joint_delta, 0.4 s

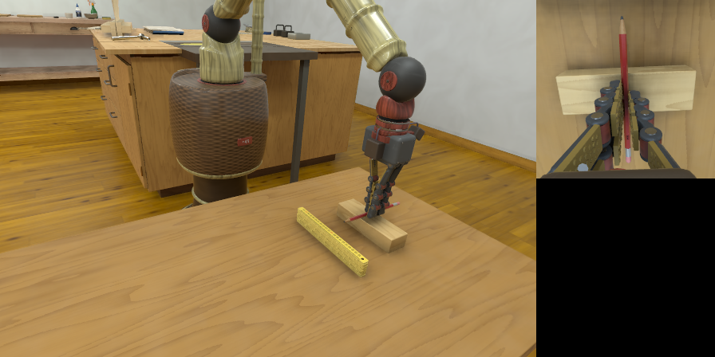R joints 1 51 21 57 0 50 94, 782 -16 64, 0 0 -100, -100 8 0, 6. Torso joints 113. Camera 1150 -585 441, -72 53 -45, 57 82 4

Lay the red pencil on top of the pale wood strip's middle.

R502500500499501500498498
